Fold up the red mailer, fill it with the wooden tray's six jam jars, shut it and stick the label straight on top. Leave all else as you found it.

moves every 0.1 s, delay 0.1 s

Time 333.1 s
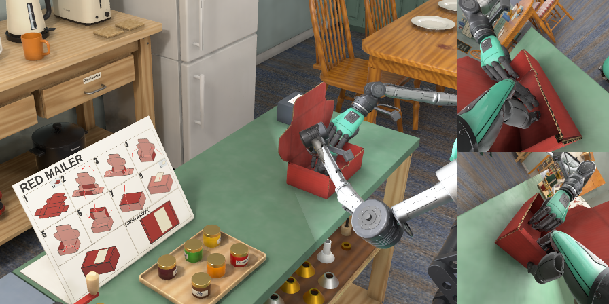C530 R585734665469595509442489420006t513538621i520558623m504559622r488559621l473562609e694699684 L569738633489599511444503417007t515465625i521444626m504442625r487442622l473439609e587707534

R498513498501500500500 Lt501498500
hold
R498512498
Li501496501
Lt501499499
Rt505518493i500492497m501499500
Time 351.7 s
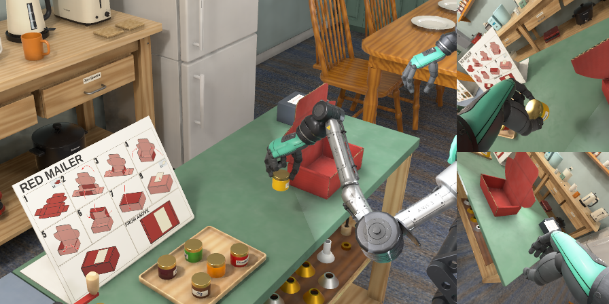C530 R650694696500600500400500504031t515524625i521570625m504570625r488570621l473572609e752635669 L540708592499600500598500478024t515480624i515427625m506455562r490458556l478459551e583700513

L541499534500505500500
L537501537500504500500
L532502540e499502537
L528502543500501499500
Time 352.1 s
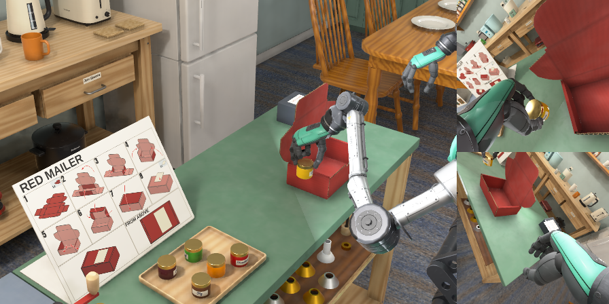C530 R650694696500600500400500504031t515524625i521570625m504570625r488570621l473572609e752635669 L555709609499600500596501473024t515480624i515427625m506455562r490458556l478459551e583702527

L526503544500501499500
L525504545
L524503544
L525503544501501500500e508494539
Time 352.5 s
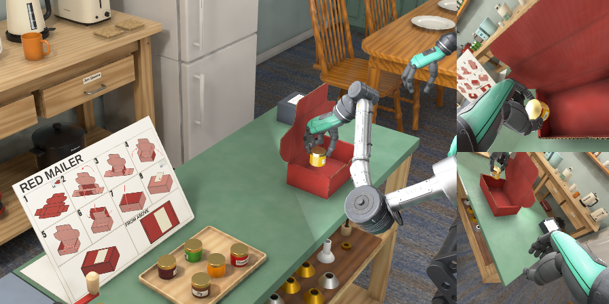C530 R650694696500600500400500504031t515524625i521570625m504570625r488570621l473572609e752635669 L567710630500600499596500472024t515480624i515427625m506455562r490458556l478459551e585702546

L525504544e503485535
L523506542e498477530
L519509538e497473526
L514514532e499477521
